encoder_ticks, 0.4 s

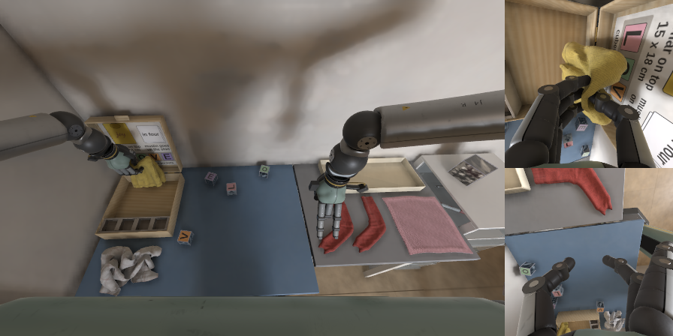R joints 111 44 -125 128 -66 0 -11, 408 -215 1061, -1 0 -100, -100 0 1, 42, tips 0 -31 145, 23 99 132, 0 29 146, -23 101 131. L joints 97 62 -124 83 -46 0 -65, 612 483 1003, 32 0 -95, 95 4 32, 1, tips 0 6 143, 23 -6 144, 0 -12 147, -23 -7 145. Torso joints 897. Base. Head 0 52. Camera 131 1 1617, 61 0 -79, 0 -100 0
3307,2551,630,3500,1301,2050,1922,42,0,-31,145,23,99,132,0,29,146,-23,101,131,3157,2752,643,2987,1522,2043,1303,1,0,6,143,23,-6,144,0,-12,147,-23,-7,145,897,0,0,2048,2048,2640

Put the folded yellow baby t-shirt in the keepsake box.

3307,2551,630,3501,1301,2049,1922,42,0,-30,144,23,102,129,0,29,146,-23,103,129,3113,2778,644,3013,1612,1996,1292,0,0,1,140,23,-5,144,0,-5,144,-23,-6,144,897,0,0,2048,2048,2641
